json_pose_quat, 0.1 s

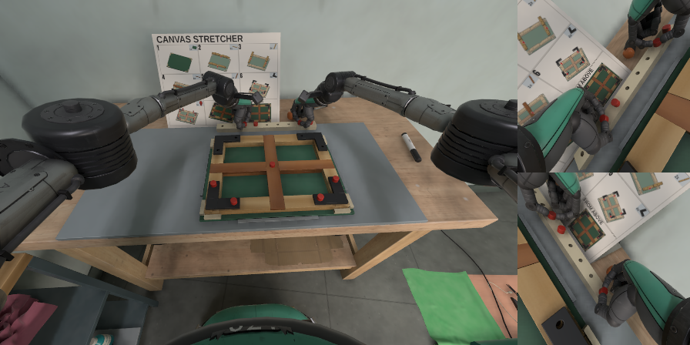R 703 -189 30, 0 1 -100, 90 43 0, 4, tips 18 33 105, 19 59 108, 6 43 72, -10 41 64, -21 39 58. L 704 14 29, 0 0 -100, -91 42 0, 4, tips 18 -32 106, 18 -59 107, 6 -44 72, -10 -40 64, -21 -40 58. Base. Head -3 46. Camera 113 -4 465, 64 -4 -77, -5 -100 0
{"right": {"position": [0.703, -0.189, 0.030], "rotation": [0.001, -0.534, -0.845, -0.003], "gripper": 0.004, "thumb": [0.018, 0.033, 0.105], "index": [0.019, 0.059, 0.108], "middle": [0.006, 0.043, 0.072], "ring": [-0.010, 0.041, 0.064], "little": [-0.021, 0.039, 0.058]}, "left": {"position": [0.704, 0.014, 0.029], "rotation": [0.002, -0.539, 0.843, -0.001], "gripper": 0.004, "thumb": [0.018, -0.032, 0.106], "index": [0.018, -0.059, 0.107], "middle": [0.006, -0.044, 0.072], "ring": [-0.010, -0.040, 0.064], "little": [-0.021, -0.040, 0.058]}, "base": [0.000, 0.000, 0.000], "head": [-0.055, 0.796]}

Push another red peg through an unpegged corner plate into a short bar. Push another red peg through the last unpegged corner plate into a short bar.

{"right": {"position": [0.702, -0.189, 0.035], "gripper": 0.000, "thumb": [0.018, 0.042, 0.102], "index": [0.020, 0.049, 0.103], "middle": [0.006, 0.043, 0.070], "ring": [-0.010, 0.040, 0.061], "little": [-0.020, 0.039, 0.055]}, "left": {"position": [0.703, 0.014, 0.035], "gripper": 0.000, "thumb": [0.019, -0.041, 0.102], "index": [0.020, -0.049, 0.102], "middle": [0.006, -0.044, 0.069], "ring": [-0.010, -0.040, 0.061], "little": [-0.021, -0.040, 0.056]}, "head": [-0.053, 0.794]}
